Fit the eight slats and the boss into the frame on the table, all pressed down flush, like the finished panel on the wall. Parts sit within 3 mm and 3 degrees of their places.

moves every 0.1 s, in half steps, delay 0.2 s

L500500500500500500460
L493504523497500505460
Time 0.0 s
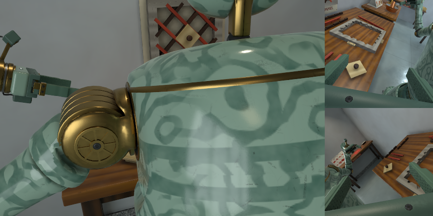C523 R594538448402515511516539590110e648589401 L444549408583536543548492413110e404587341

R501498498 L483508563494500513460
L476514593491502520460
L469518598490502526470e456402541
L463518591489500528500e468412553
L459518582488498530500e483432565
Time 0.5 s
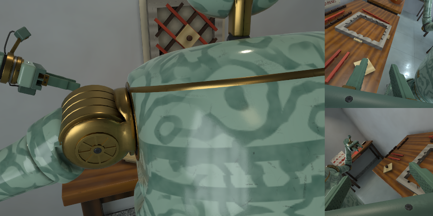C523 R594538448402515511516539590110e648589401 L440551424578548539547493412040e396572348

L458520569488498530500
L458518555488500530500
L460518543488500530500
L460518534487500532500
L458518524487502532500
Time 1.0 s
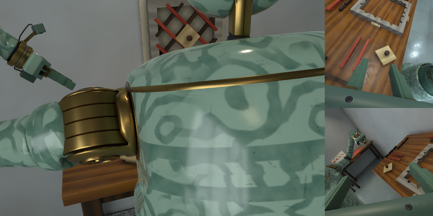C523 R594538448402515511516539590110e648589401 L429556441563571532548496413040e394559364

L458516518487502532500
L458516513488500530500
L460516510488500530500
L462514506487502527500
L465510503488502525500
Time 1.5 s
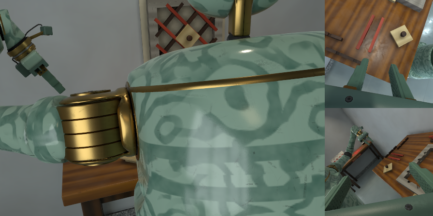C523 R594538448402515511516539590110e648589400 L419561446542588522548499412040e395550372

L475506501493500519500
L489502499
L498500499499500502500
hold
hold
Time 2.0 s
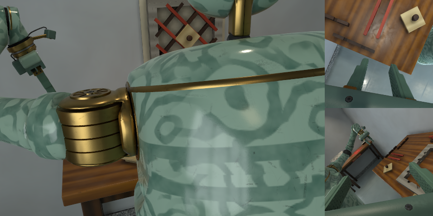C523 R594538448402515511516539590110e648589401 L413563447530594516548500412040e396546374

B501499499
B503496498
B506492496
B509488494
B512484491
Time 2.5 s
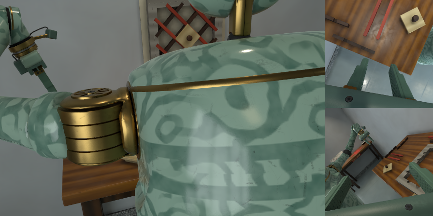C523 R596538449402515511517539590110e649589401 L415563449531594516547500412040e397546376

B515480489
B518477487
B520474486
L500500500 B522472485
B524469483
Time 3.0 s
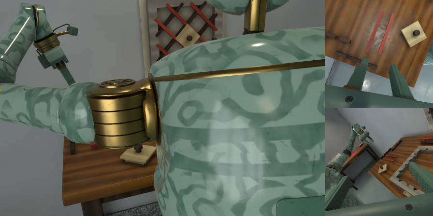C523 R609538457402515516520539590110e660589407 L429563464531594515543500410040e408546392

B525467482
B526466481
B526466481
B526465481
B526465481
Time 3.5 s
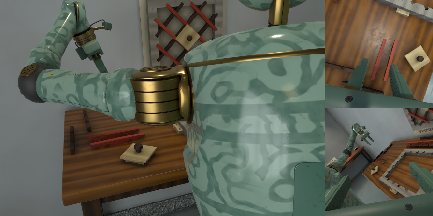C523 R631538469404515522526539588110e679589415 L451563488532594513537500407040e425546417

R501500498 B526465481
B525467482
B524469483
B522471484
B520473486
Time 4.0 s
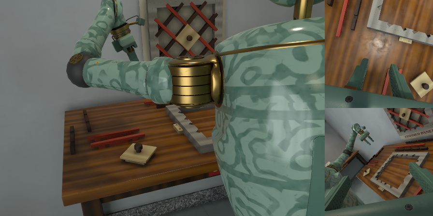C523 R654538479405515528532540586110e698589422 L476563510533594510531500405040e445546441

B518477487
B516480489
B513483491
B510487493
B507491495
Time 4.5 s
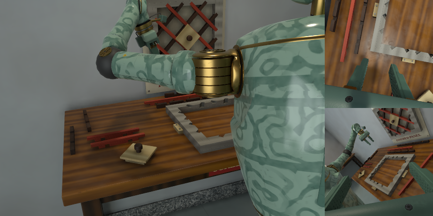C523 R670538485407515532536540585110e711589427 L493563524533594509527500404040e460546457

B504495497
hold
hold
hold
L517524515
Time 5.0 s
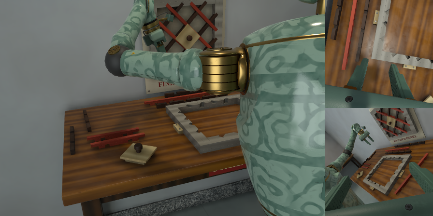C523 R673538486407515533537539584110e714589427 L497563527533594509526500403040e463546460

L536548532500498500500
L548568543
L551574546
L554578550502498501500
L556578551502496501500
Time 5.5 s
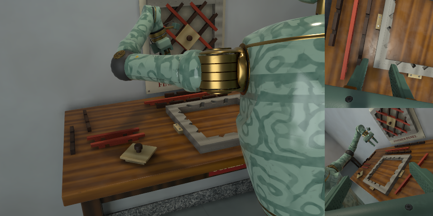C523 R673538486407515533537539584110e714589427 L505576535533594508527499404040e468553466

L556578551
L554576550503496499500
L546566542
L537552533
L520528518
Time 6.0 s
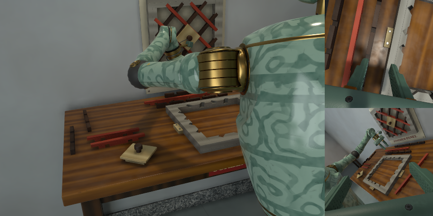C523 R673538486407515533537539584110e714589427 L519596547533594510529500404040e479563475

L506510505
hold
hold
hold
L500498500
L504510506e513510506
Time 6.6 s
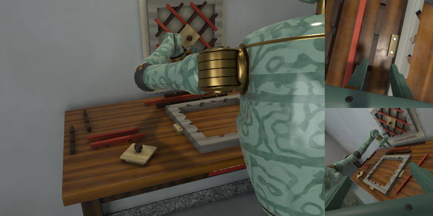C523 R673538486407515533537539584110e714589427 L522599550533594511530500404040e481564477

L512528517e524518514
L519550525
L519566525500498500500
L514566518500498500500
L507554508
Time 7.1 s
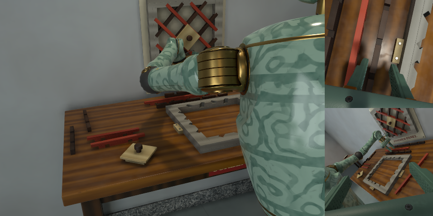C523 R673538486407515533537540584110e714589427 L525609555533594510530500405040e487569480

L502534501
L501514498
L499502497
hold
L500500500500500500460
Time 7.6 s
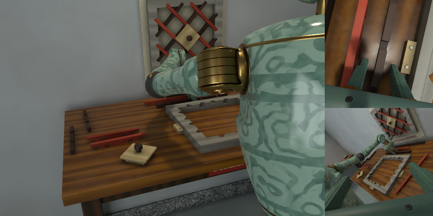C523 R673538486407515533537539584110e714589427 L526617555533594510531500405040e490572480

hold
hold
hold
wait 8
L501470498
L500440496
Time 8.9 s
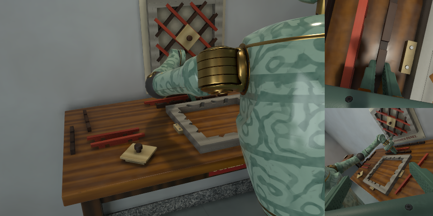C523 R673538486407515533537539584110e714589427 L526617556533594510531500405013e490572480

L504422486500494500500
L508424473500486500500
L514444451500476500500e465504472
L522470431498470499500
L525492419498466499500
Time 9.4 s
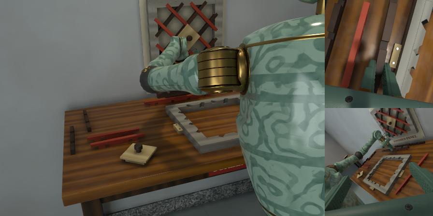C523 R673538486407515533537539584110e714589427 L528601550531594514540500408013e484568477

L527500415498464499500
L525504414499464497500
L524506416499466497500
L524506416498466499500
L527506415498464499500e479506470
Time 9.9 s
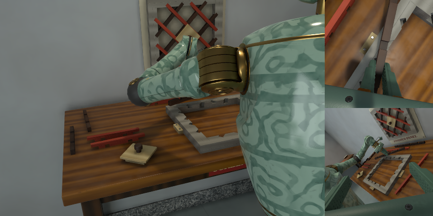C523 R673538486407515533537540584110e714589427 L534601529526594523566500425013e474575465

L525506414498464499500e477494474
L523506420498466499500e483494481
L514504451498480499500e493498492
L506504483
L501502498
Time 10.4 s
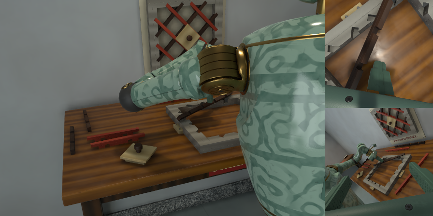C523 R673538486407515533537539584110e714589427 L539602510519594529585499447000e470575460

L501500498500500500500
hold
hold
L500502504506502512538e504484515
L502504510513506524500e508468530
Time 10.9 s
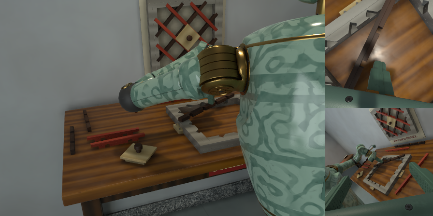C523 R673538486407515533537539584110e714589427 L540602510519594529585499447000e470575460

L503506512516508532500e513460542
L503508512516508532500e517456543
L503506512516508532500e520436547
L505504513514508531500e523412551
L503506512514508531500e532400553
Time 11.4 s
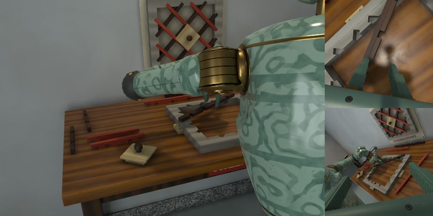C523 R673538486407515533537539584110e714589428 L541604513497591540578527443038e473564470

L500508513513508533500e543396554
L497508512515508534500e557398552
L494506513516506532500e567404545
L490510515513506528500e573422537
L488516521510506525500e566442529
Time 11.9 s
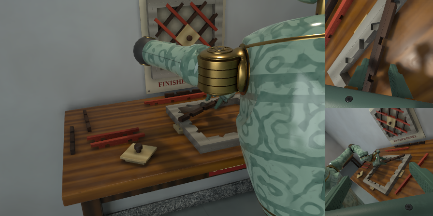C523 R673538486407515533537539584110e714589427 L541606517475581554562556445038e486538483

L484526524506504516500e542472518
L484530524e516496508
L490520513
hold
hold
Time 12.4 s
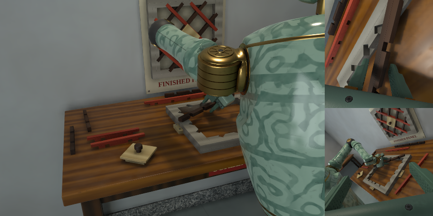C523 R673538486407515533537539584110e714589427 L537612522467574558553566446038e495531487

L501500498500500500462
hold
hold
hold
hold
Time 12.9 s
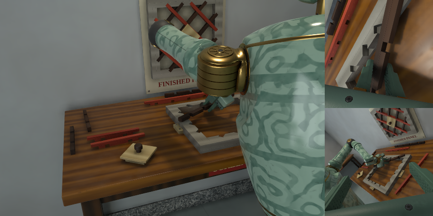C523 R673538486407515533537539584110e714589427 L537612522467574558553565446022e495532487

hold
L503496499493500492500
L505496498485500484500
L504494497479500479500
L502494496475500477500
L501494498474502475500
L502496496473500472500
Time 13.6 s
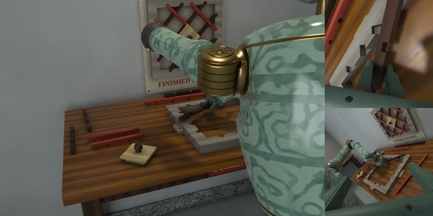C523 R673538486407515533537539584110e714589427 L538611522478585547561550438022e486533483

L502498496472500471500
L502498496472500471500
L501498498472500471500
L502498496472500471500
L502496496472500471500
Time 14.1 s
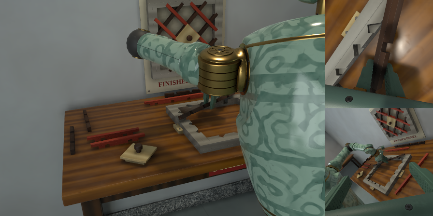C523 R673538486407515533537539584110e714589427 L539611521502597523569516429022e476538475

L502498496473500472500
L502498496472500471500
L502498496472500471500
L502498496472500471500
L502500496473500474500
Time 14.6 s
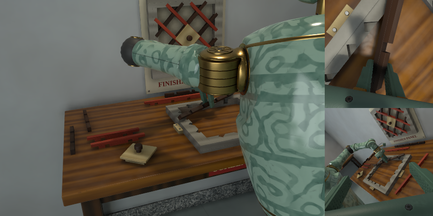C523 R673538486407515533537539584110e714589427 L539610521527596498568479430022e473543473

L503502495473500474500
L504500497476500475500
L501500498480498482500
L501500498486500487518
L501502498493500492500
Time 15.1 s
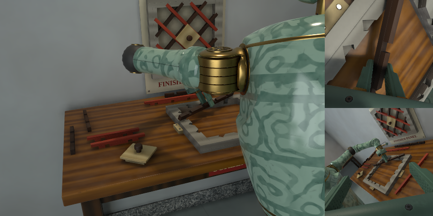C523 R673538486407515533537539584110e714589427 L540610520547585477560450438022e474548474

L501500498
hold
L499498497504500502500
L498498499512498508500
L497498501521498512500
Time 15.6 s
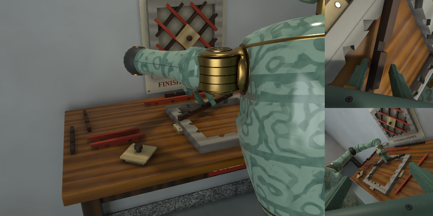C523 R673538486407515533537539584110e714589427 L540611520550583475559446439040e474549474

L497496501523498513500
L496496503521498512500
L497496501522498510500
L497496501520498509500
L497496501520498509500
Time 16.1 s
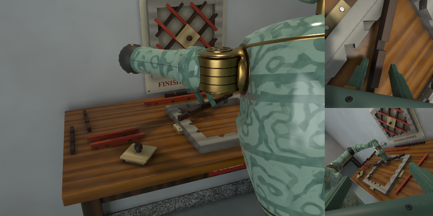C523 R673538486407515533537540584110e714589427 L539610521541591492565465432040e471546470

L497496501519498511500
L497496501519498511500
L497496501520498509500e494486493
L497496501520498509500
L497494501518498509500
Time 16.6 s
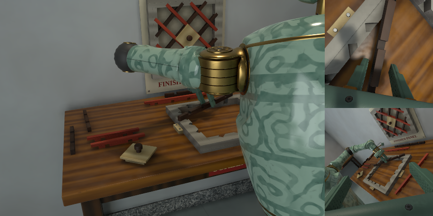C523 R673538486407515533537540584110e714589427 L539610521533594510568483429040e468544467

L497496501517498510500
L497496501517498510500
hold
L501498498504500502500
L500500500
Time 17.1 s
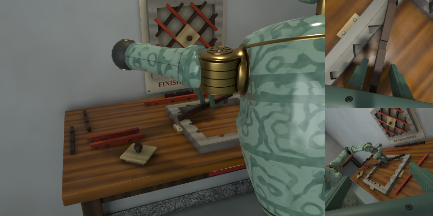C523 R673538486407515533537539584110e714589428 L538609521525594524570499429040e467542466

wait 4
L499500497
hold
hold
hold
L499502502
L499506502500500500460
hold
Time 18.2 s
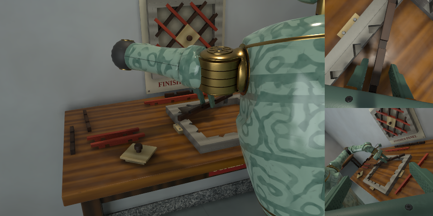C523 R673538486407515533537539584110e714589428 L538609521525594524570499429040e467542466

L498502499
hold
hold
hold
L502478490500492500500
L506458474500482500500
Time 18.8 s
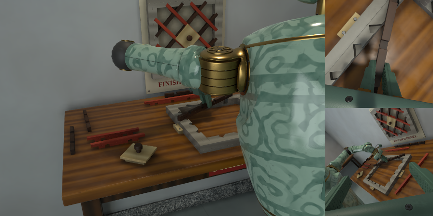C523 R673538486407515533537539584110e714589428 L538610522525594524570499429013e467543466

L509460449502472501500
L511480430500466500500
L514494429500468500500
L511498439498472499500
L507498461498484499500
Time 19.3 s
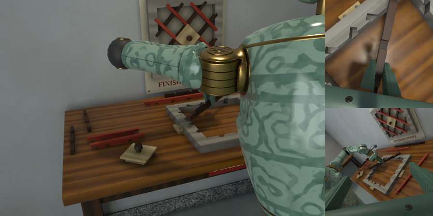C523 R673538486407515533537539584110e714589428 L540604509518594530585500447013e465541462

hold
L501500498500500500500
hold
hold
L500512496497500501500
L502524492494500504500
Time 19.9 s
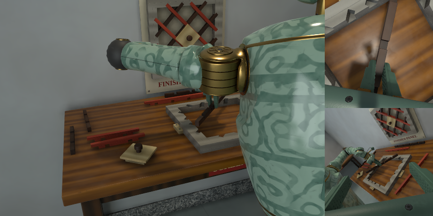C523 R673538486407515533537539584110e714589428 L541604504517594530589499454013e464541462

L502530492
L500526496497500501500e506504507
L498518499500498500500
L497506505500496500500
L503502512
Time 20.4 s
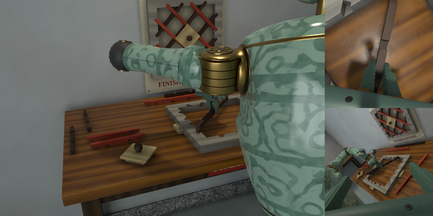C523 R673538486407515533537539584110e714589428 L541610503515595527589499454013e466543464

L508502517503498499500
L507506514
L504506506503500499500
L499506502503502499500
L499506502
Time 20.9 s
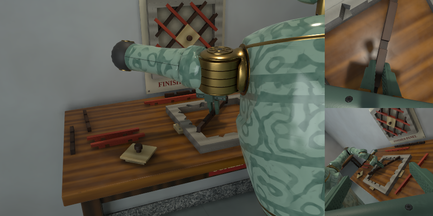C523 R673538486407515533537539584110e714589428 L542611506515595528589499455013e467543466

L496506503503502499500
L496508503503502499500
L498510499
L501512498503500499500
L501516498
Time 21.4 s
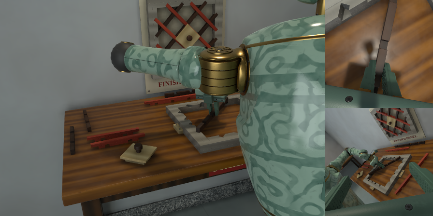C523 R673538486407515533537539584110e714589428 L542613506516594530589499454013e466545465

L501514498
L499508497
hold
hold
hold
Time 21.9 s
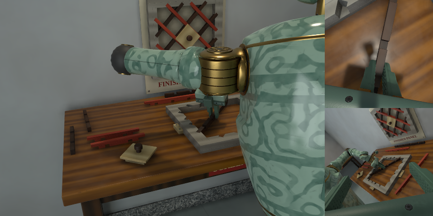C523 R673538486407515533537539584110e714589428 L542615506517594531589500454013e466546465

L499506497498500499527
hold
hold
hold
L499480502503494499500
L497448505508484497500
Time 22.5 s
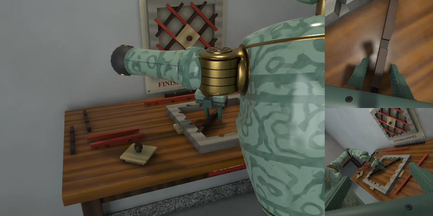C523 R673538486407515533537539584110e714589428 L542616506517594530589499454040e466546465

L489432523511474496500
L474438554513470495500
L460458580515466496497e494484493
L451480594517466497500e502494501
L449494598517466497500e504504506
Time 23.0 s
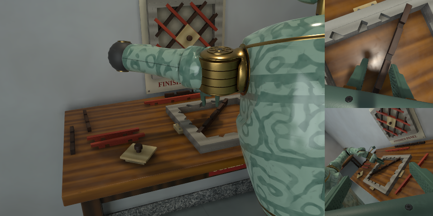C523 R673538486407515533537539584110e714589427 L537603516512590543597499474038e465542463

L447502599516466499500e507510512
L446502600518466500500e515510520
L447500599517466501500e517510524
L446500596517466501500e524510529
L445498598519466502500e528510533
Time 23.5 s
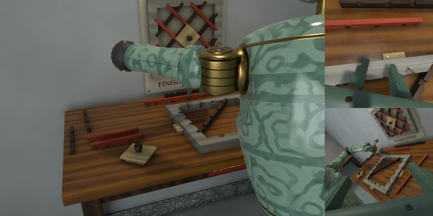C523 R673538486407515533537540584110e714589427 L523602542498583556600499505037e468544467

L448500591518468504500
L458500575514474504500
L472500551509482504500
L487500523
hold
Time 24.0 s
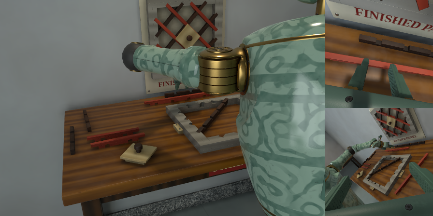C523 R673538486407515533537539584110e714589428 L512602563481575563596499529037e475546475

hold
hold
L497516512
L494532526
L494536531
L495530524
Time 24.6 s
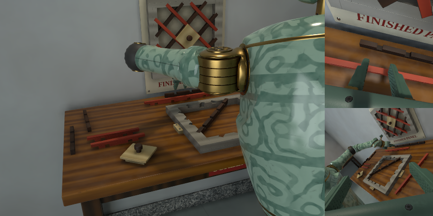C523 R673538486407515533537539584110e714589427 L511605565480575564595500530037e477548476

L497524516
L498524508
L499520502
L501516498
L503508495
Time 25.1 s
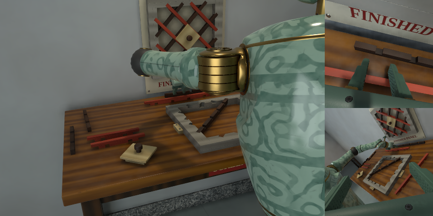C523 R673538486407515533537539584110e714589427 L510612570480575564595499530037e480553478

L503502488
L505498480
L508498473
L510500465
L512500461
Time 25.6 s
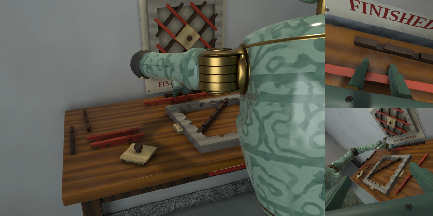C523 R673538486407515533537539584110e714589427 L511614567480574564595499530037e478553477

L512498461e485492489
L509500467e489492490
L508500475500500500500e493494492
L506496487
L504476506504500502500
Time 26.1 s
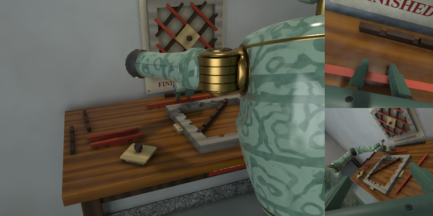C523 R673538486407515533537539584110e714589427 L514614559480574564595499530037e475552474

L509454528506500501500
L532452555512502503500
L559466577517502506500e562494552
L575482584521502508500e584488562
L578484583522502506500e593482560
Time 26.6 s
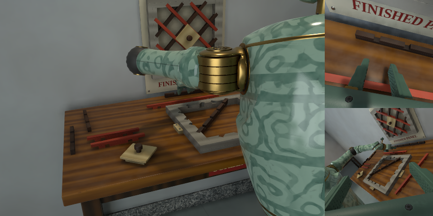C523 R673538486407515533537539584110e714589427 L518606565480570569596499529037e482550480

L568484572520502505500e588486548
L555488557515502505500e574494535
L531494532e544498519
hold
hold
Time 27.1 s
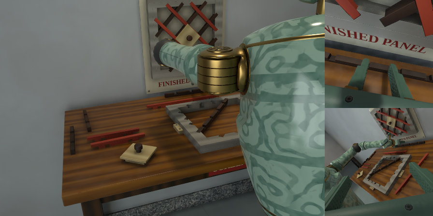C523 R673538486407515533537540584110e714589427 L535603584477558578596500528037e501547491

L501500498
L501502503
L495514515e514506504
L490524531e523512507
L492528536e528518507
